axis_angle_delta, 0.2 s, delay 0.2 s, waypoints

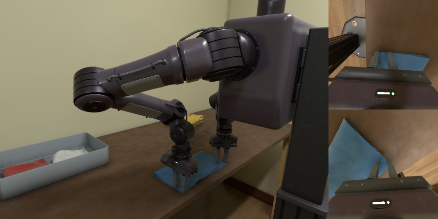R 242 -150 815, 0 2 -100, -64 -77 -1, 24. L 236 137 814, 1 -2 -100, 100 2 1, 25. Base. Camera -199 659 1271, 69 -68 -25, -70 -71 2

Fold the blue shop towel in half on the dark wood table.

right position: 0.0 0.0 0.2; rotation: 0.29 0.96 -0.07 0.2
left position: 0.0 0.0 0.2; rotation: 0.33 0.93 0.16 0.2
base: 0.0 0.0 0.0
